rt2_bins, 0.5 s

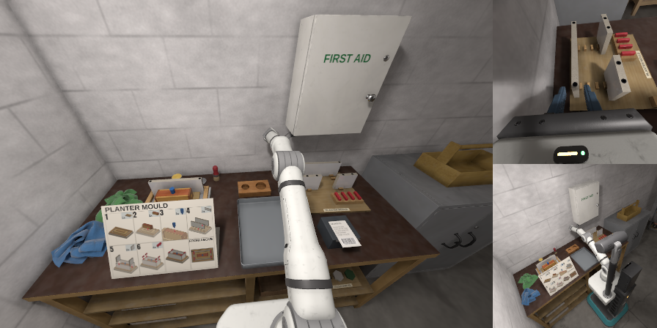R 795 -219 159, 1 -73 -68, -100 -1 0, 35. Base. Head -5 36. Camera 11 142 704, 81 -7 -59, -9 -100 0

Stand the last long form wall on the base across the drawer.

0 129 122 125 127 128 121 175 128 128 128 128 128
